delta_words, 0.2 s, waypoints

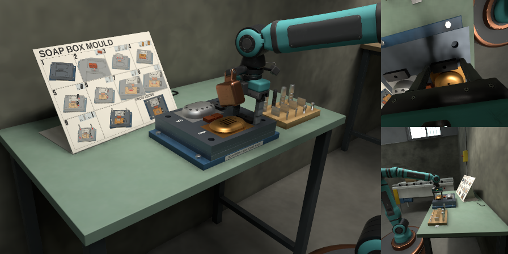R 182 433 1023, 0 100 0, 65 0 -76, 72. Camera 1332, 1 42 91, 100 -3 0

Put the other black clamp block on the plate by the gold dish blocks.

R right 4 up 26 away 3 tipaway 0
